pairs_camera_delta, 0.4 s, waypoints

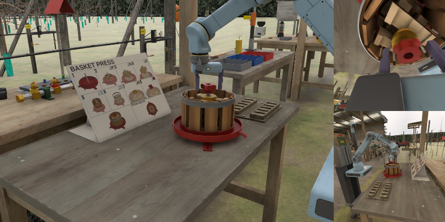R 117 -88 1089, 1 94 33, 99 -5 10, 72. Base. Camera 1256, -1 -95 -32

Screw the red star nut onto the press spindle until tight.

position x=+14 y=+9 z=-25 rotation rx=-0.5 ry=-47.2 rz=-16.7 | base forward=+0 left=+0 turn_left=+0.0
